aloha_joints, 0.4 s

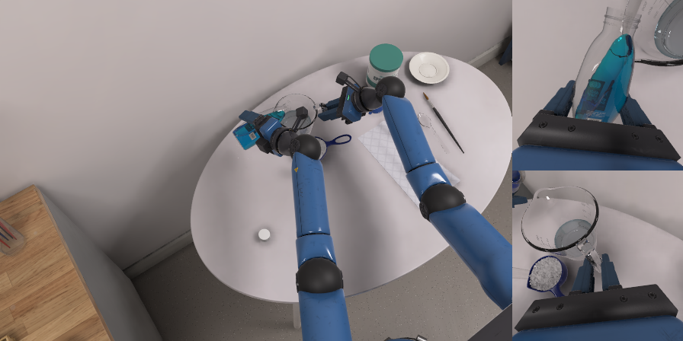R joints 16 50 50 38 -76 120, 795 -286 818, 53 47 -71, 67 -74 1, 18. L joints -30 61 34 -45 -53 148, 834 -71 885, 84 17 -52, -50 -16 -85, 76. Torso joints 495. Camera 165 261 2114, 40 -20 -89, -54 -84 -6
[-0.519, 1.059, 0.589, -0.779, -0.928, 2.589, 0.81, 0.285, 0.880, 0.870, 0.667, -1.327, 2.092, 0.19, 0.495]

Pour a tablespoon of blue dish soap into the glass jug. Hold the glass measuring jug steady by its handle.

[-0.525, 1.075, 0.561, -0.815, -0.939, 2.580, 0.71, 0.285, 0.883, 0.862, 0.669, -1.328, 2.094, 0.14, 0.495]
